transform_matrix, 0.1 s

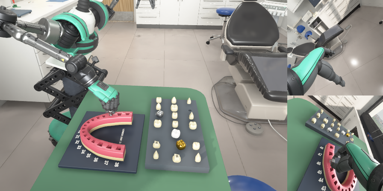R 378 -541 78, -1 0 -100, 99 -16 -1, 3, tips 15 33 124, 17 57 126, 7 45 63, -10 42 57, -22 41 51. L 408 435 278, 0 0 -100, -100 0 0, 96, tips 15 12 123, 21 -106 124, 4 -106 125, -13 -107 122, -28 -104 102. Base. Camera 584 -1186 584, -10 83 -55, 99 11 -1
right matrix: 0.163 0.987 -0.007 0.378 0.987 -0.163 0.002 -0.541 0.001 -0.007 -1.000 0.078; gripper: 0.003; thumb: 0.015 0.033 0.124; index: 0.017 0.057 0.126; middle: 0.007 0.045 0.063; ring: -0.010 0.042 0.057; little: -0.022 0.041 0.051
left matrix: 0.001 -1.000 0.003 0.408 -1.000 -0.001 -0.001 0.435 0.001 -0.003 -1.000 0.278; gripper: 0.096; thumb: 0.015 0.012 0.123; index: 0.021 -0.106 0.124; middle: 0.004 -0.106 0.125; ring: -0.013 -0.107 0.122; little: -0.028 -0.104 0.102
base: 0.000 0.000 0.000

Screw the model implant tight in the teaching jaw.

right matrix: 0.428 0.904 -0.007 0.378 0.904 -0.428 -0.004 -0.541 -0.007 -0.004 -1.000 0.080; gripper: 0.000; thumb: 0.018 0.050 0.119; index: 0.019 0.041 0.119; ring: -0.011 0.042 0.057; little: -0.021 0.041 0.051
left matrix: 0.001 -1.000 0.003 0.408 -1.000 -0.001 -0.002 0.435 0.002 -0.003 -1.000 0.278
